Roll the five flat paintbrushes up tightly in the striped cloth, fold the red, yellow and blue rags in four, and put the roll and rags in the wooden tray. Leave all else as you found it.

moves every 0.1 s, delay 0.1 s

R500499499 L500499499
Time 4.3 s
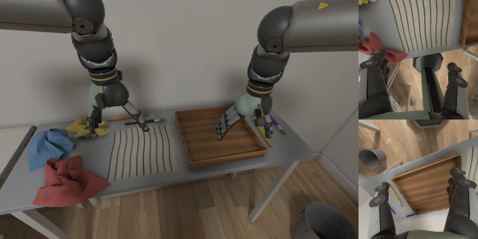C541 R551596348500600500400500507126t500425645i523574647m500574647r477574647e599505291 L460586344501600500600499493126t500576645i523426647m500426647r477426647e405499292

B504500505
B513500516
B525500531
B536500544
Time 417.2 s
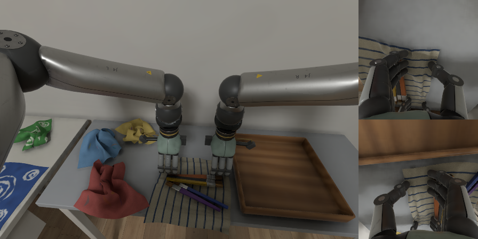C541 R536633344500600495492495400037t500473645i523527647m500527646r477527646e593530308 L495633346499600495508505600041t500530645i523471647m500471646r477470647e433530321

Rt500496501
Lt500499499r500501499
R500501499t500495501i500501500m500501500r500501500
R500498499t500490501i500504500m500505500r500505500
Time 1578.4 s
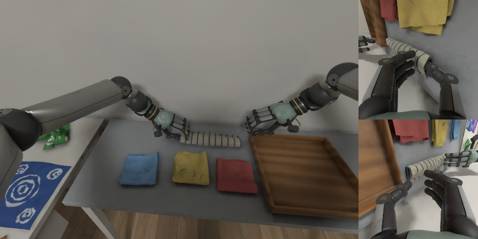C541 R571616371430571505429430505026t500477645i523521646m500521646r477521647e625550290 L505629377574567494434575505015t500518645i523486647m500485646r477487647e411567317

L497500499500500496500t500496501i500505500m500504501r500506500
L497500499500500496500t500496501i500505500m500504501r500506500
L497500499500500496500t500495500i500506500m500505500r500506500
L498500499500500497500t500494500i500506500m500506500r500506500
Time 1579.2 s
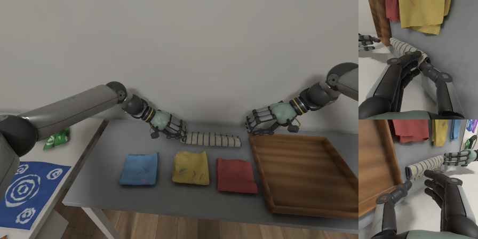C541 R571616371430571505429430505026t500477645i523521646m500521646r477521647e625550290 L504629377579561494440579505000t500510646i523498647m500493648r477499647e408571316

Lt500492496i500504498m500507497r500503498
Lt500486493i500506497m500511495r500506497
Lt500481490i500508496m500514494r500508497
hold
hold
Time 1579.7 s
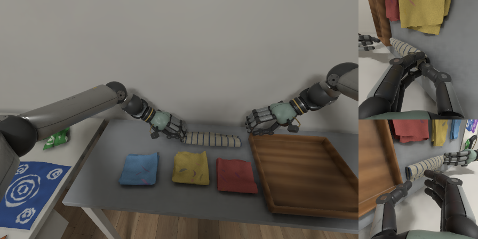C541 R571616371430571505429430505026t500477645i523521646m500521646r477521647e625550290 L504629377579561494439579505000t500507646i523506644m500491649r477506644e408571316

hold
Lt500485492
hold
Lr500499500
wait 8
L500499499500500501500
L500498499500500502500
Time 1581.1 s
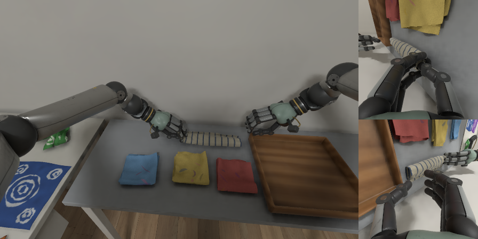C541 R571616371430571505429430505026t500477645i523521646m500521646r477521647e625550290 L504629377579561494439579505000t500505645i523508643m500490649r477507643e408571316

L500497499500500505500
L499497498500499506500
R500499498 L499497498500499505500
L499498499500500504500
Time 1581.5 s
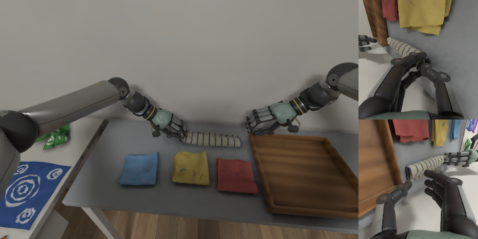C541 R571616371430571505429430505026t500477645i523521646m500521646r477521647e625550290 L504629377575566494434575505000t500505645i523508643m500490649r477507643e409568317

hold
R499499499
hold
hold
hold
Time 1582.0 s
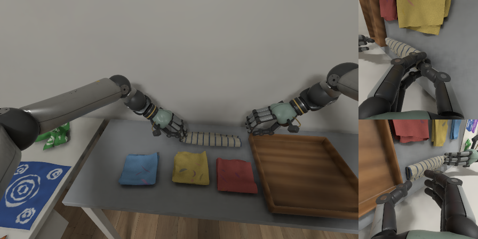C541 R571616371430571505429430505026t500477645i523521646m500521646r477521647e625550289 L504629377573568494432573505000t500505645i523508643m500490649r477507643e410567317

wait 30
L498498499
L497498499
L495497499501500500500
L494496500
L492495500
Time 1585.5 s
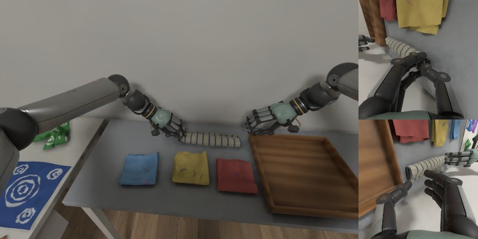C541 R571616371430571505429430505026t500477645i523521646m500521646r477521647e625550289 L502628377573568495432573505000t500505645i523508643m500490649r477507643e409567317

L490496500
L489497500
L489499500
L489499499e497497499
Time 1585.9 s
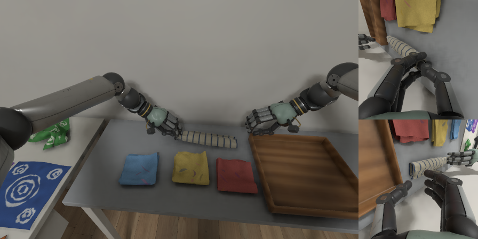C541 R571616371430571505429430505026t500477645i523521646m500521646r477521647e625550290 L498627377573568495432573505000t500505645i523508643m500490649r477507643e407566316

L489499499e497496499
L490499500e498496499
L490499500
L489499500
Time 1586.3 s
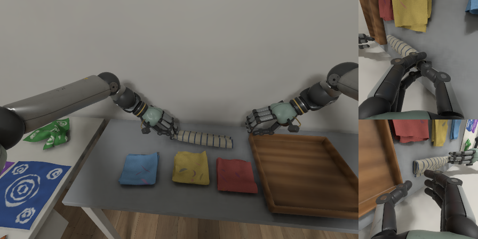C541 R571615371430571505429430505026t500477645i523521646m500521646r477521647e625549290 L494626378573568495432573505000t500505645i523508643m500490649r477507643e405563315

L489499500
L489499500
L489499500
L489499500
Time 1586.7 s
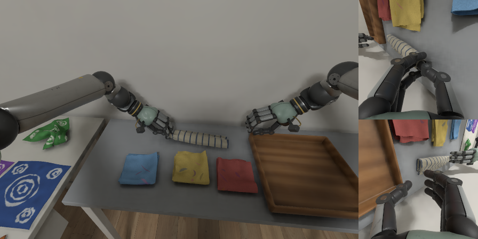C541 R571615371430571505429430505026t500477645i523521646m500521646r477521647e625549289 L489626378573568495432573505000t500505645i523508643m500490649r477507643e403563314

L490499499
L491499499
L492499499
L493499500
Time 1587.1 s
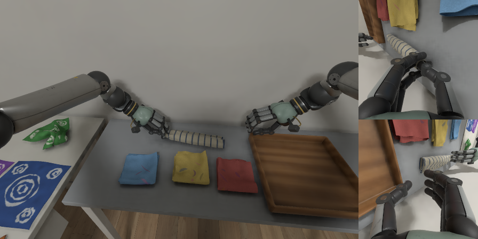C541 R571615371430571505429430505026t500477645i523521646m500521646r477521647e626549289 L485626378573568495432573505000t500505645i523508643m500490649r477507643e401562313

L496499500
L498499499
hold
hold
hold
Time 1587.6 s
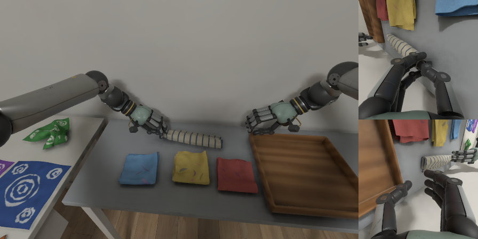C541 R571615371430571505429430505026t500477645i523521646m500521646r477521647e625549289 L484626378573568495432573505000t500505645i523508643m500490649r477507643e400562313

hold
hold
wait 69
R497499499t500499500i500501500m500501500r500501500
R495499499
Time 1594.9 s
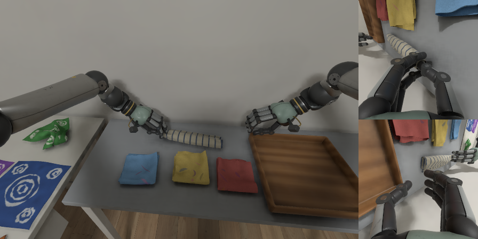C541 R571615371430571505429430505026t500477645i523521646m500521646r477521647e625549289 L484626378573568495432573505000t500505645i523508643m500490649r477507643e400562313

R491499499
R487499499
R483499499
R482499500
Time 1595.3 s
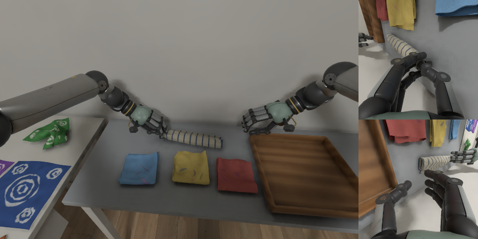C541 R567615372430571505429430505028t500477645i523522646m500522647r477522647e625550290 L484626378573568495432573505000t500505645i523508643m500490649r477507643e400562313

R482500500500500501500
R482499500
R481499499
R481499499
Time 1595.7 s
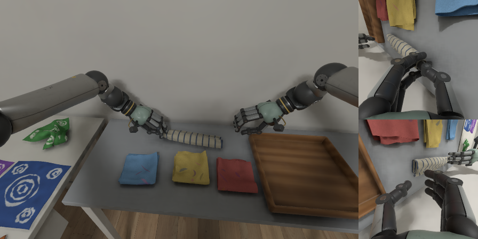C541 R559615372429570505430429505028t500477645i523522646m500522647r477522647e624552291 L484626378573568495432573505000t500505645i523508643m500490649r477507643e400562313

R482501500
R482503500
R486508500
R490513499
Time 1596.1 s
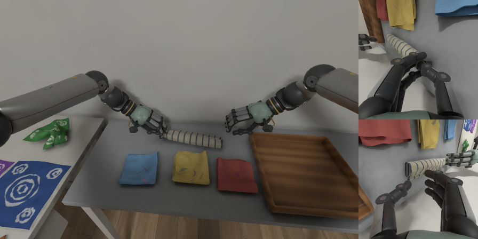C541 R551616372429570505430429505028t500477645i523522646m500522647r477522647e622553293 L484626378573568495432573505000t500505645i523508643m500490649r477507643e400562313

R492516499e495504505
R492515500e494504506
R494514499e494509504
R497514499e495510504
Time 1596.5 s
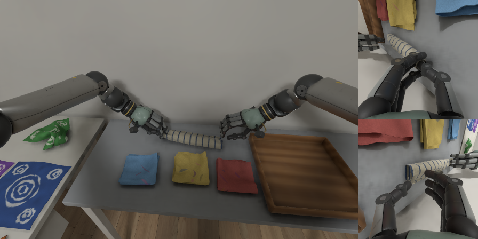C541 R548624372429570505430429505028t500477645i523522647m500522647r477522647e621556294 L484627378573568495432573505000t500505645i523508643m500490649r477507643e400562313

R499509499e497505504
R500505499
hold
hold
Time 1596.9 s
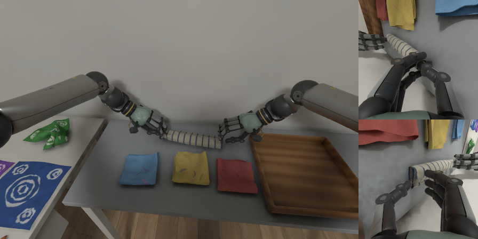C541 R547628372429570505430429505028t500477645i523522646m500522647r477522647e620559295 L484627378573568495432573505000t500505645i523508643m500490649r477507643e400562313

hold
hold
hold
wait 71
R500496499t500499500i500501500m500501500r500502500 L500498499
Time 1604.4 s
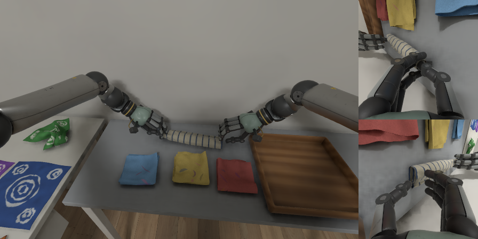C541 R547628372429570505430429505028t500477645i523522646m500522647r477522647e620559295 L484627378573568495432573505000t500505645i523508643m500490649r477507643e400562313

R501493499t500495500i500505500m500505500r500505500
R502487498t500492500i500508500m500508500r500508500 L500497499500499501500
R502482498501499499500t500489500i500511500m500510500r500510500 L501496499
R500481499502496497500t500488500i500511500m500511500r500511500 L501495499501500502500
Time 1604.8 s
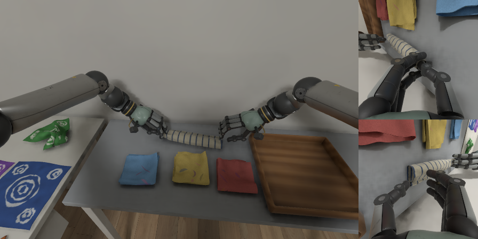C541 R548624372429570505430429505039t500471645i523527647m500528647r477527647e621558294 L484626378572569495431573505000t500505645i523508643m500490649r477507643e400562313

R497484499503492496500t500488500i500512500m500512500r500512500 L501496498
R495488499504489495500t500488500i500512500m500512500r500512500 L501496498500500501500
R494491500506487493500t500487500i500512500m500512500r500512500 L500496499500500502500
R494493500506486493500t500487500i500512500m500512500r500512500 L501495499
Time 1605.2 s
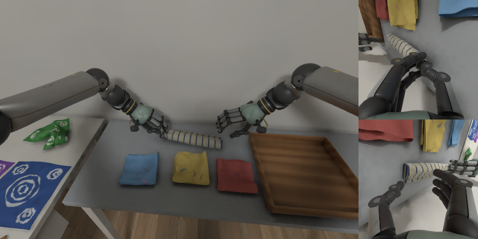C541 R547618372434575501425434492066t500458645i523541647m500541647r477541647e618552297 L484625378571570495430571505000t500505645i523508643m500490649r477507643e400561313

R494493499506486493500t500490500i500509500m500509500r500509500 L501495498500500502500
R493493499506486493500 L501495498
R492492499506486493500 L501495499500500502500
R492493499505487493500 L501495499
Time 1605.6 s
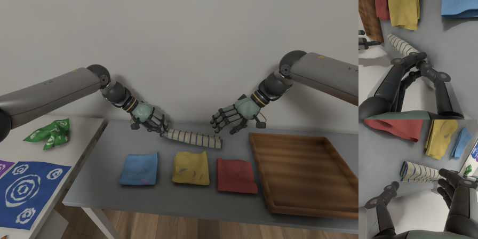C541 R544616372442581495423443470086t500448645i523551647m500551647r477551647e610544302 L485623378569572495428569505000t500505645i523508643m500490649r477507643e401559313

R493492499506487492500 L501495498500500502500
R494493499506486492500 L501496498
R493493499506486493500 L501495498501500502500
R492494499506486493500 L501495499
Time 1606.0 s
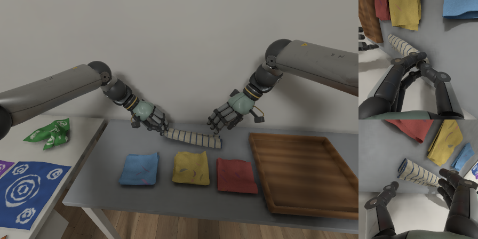C541 R542613372453588491426456449087t500447645i523552647m500552647r477552647e602537305 L485621378567574495426567505000t500505645i523508643m500490649r477507643e402558314

R492494499506486493500 L501495499500500502500
R491495499505486493500 L502495499500500502500
R490497499505486493500 L502495499500500502500
R488498499505486493500 L501496498500500502500
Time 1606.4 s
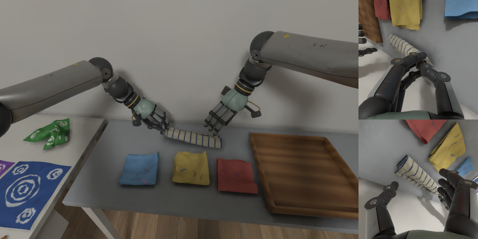C541 R538611373464593490435468431088t500447645i523552647m500552647r477552647e593531307 L486620378565576496424565505000t500505645i523508643m500490649r477507643e403556314

R488498499504486494500e471488505 L501496498
R488498500504486494500 L502495498501500502500
R487499500505486493500 L502494498
R487499499505485493500 L502495498500500502500
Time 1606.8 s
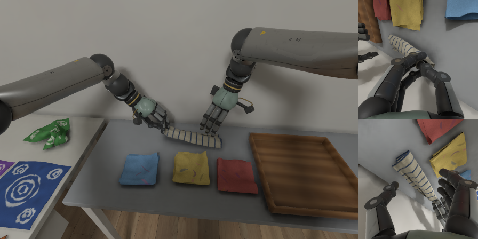C541 R533610373476596490449479417088t500447645i523552647m500552647r477552647e582525309 L486618378563577496423563506000t500505645i523508643m500490649r477507643e404555315

R488499499505485494500 L502496499500500502500
R488499499505486494500 L502496499500500502500
R488500499505486493500 L502495498500500502500
R488499499505486493500 L502495498
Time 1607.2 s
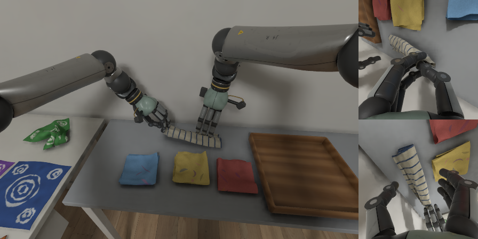C541 R527611373487599493467489406088t500447645i523552647m500552647r477552647e573522309 L487617378561579496421561505000t500505645i523508643m500490649r477507643e405553315

R488499499504486494500 L502495499500500502500
R490499499504487494500 L502496499
R492499499504489495500 L502496498501500501500
R494499499503492497500 L502497498501500501500
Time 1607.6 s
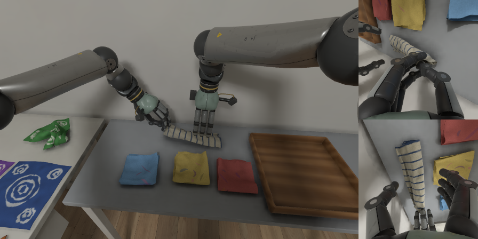C541 R523611373498600498487498401088t500447645i523552647m500552647r477552647e563519309 L488615378559580496420560505000t500505645i523508643m500490649r477507643e406552316

R496499499502495498500
L501498499
hold
hold
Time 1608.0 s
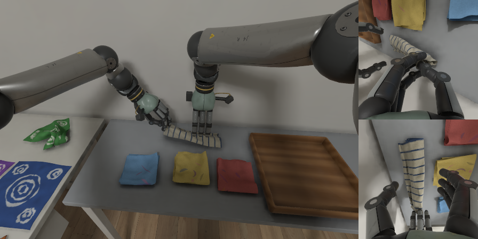C541 R521611374500600500493500400088t500447645i523552647m500552647r477552647e560518308 L488614378559581496419559506000t500505645i523508643m500490649r477507643e406551316

hold
hold
hold
hold
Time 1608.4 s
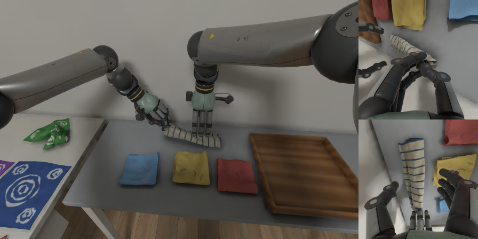C541 R521611374500600500493500400088t500447645i523552647m500552647r477552647e560518308 L488614378559581496419559506000t500505645i523508643m500490649r477507643e406551316

R502500498 L502499499
hold
R502499498
L501499498
R501499498
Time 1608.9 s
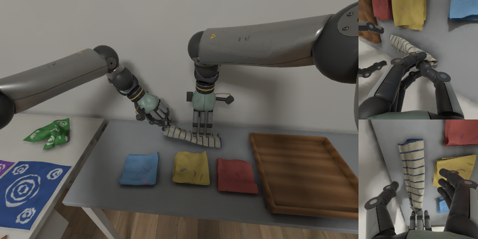C541 R521611373500600500493500400088t500447645i523552647m500552647r477552647e561518308 L488614378559581496419559506000t500505645i523508643m500490649r477507643e406551316

hold
hold
hold
hold
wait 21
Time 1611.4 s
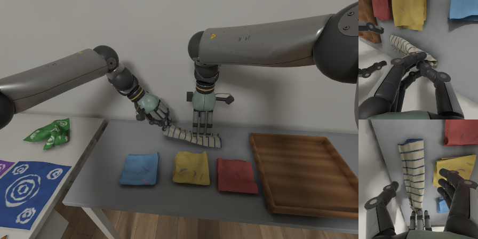C541 R521611373500600500493500400088t500447645i523552647m500552647r477552647e561518308 L488614378559581496419559506000t500505645i523508643m500490649r477507643e406551316

hold
hold
hold
hold
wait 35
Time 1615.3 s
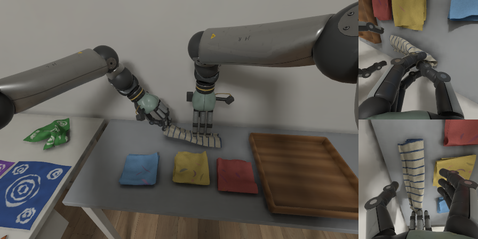C541 R521611373500600500493500400088t500447645i523552647m500552647r477552647e561518308 L488614378559581496419559506000t500505645i523508643m500490649r477507643e406551316

hold
hold
hold
hold
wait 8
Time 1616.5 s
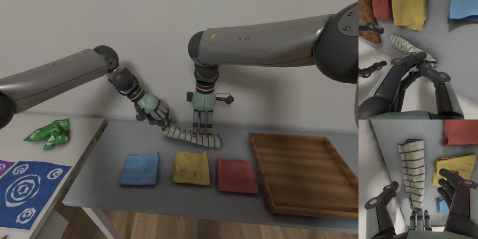C541 R521611373500600500493500400088t500447645i523552647m500552647r477552647e561518308 L488614378559581496419559506000t500505645i523508643m500490649r477507643e406551316

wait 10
L501498499
L501496499
L501493499
L502490498
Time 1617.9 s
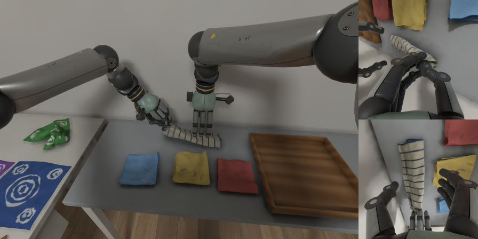C541 R521611373500600500493500400088t500447645i523552647m500552647r477552647e561518308 L488614378559581496419559506000t500505645i523508643m500490649r477507643e406551316

L502489498
L502490498
L501493499
L501495499
